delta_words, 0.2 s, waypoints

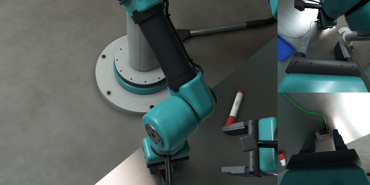R 63 755 253, 2 100 -8, -98 0 -20, 53. L 187 607 228, -65 73 19, 11 -15 98, 70. Camera 769, 0 86 51, 100 0 0

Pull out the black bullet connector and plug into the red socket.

R left 1 up 14 open 28 L tipaway 0
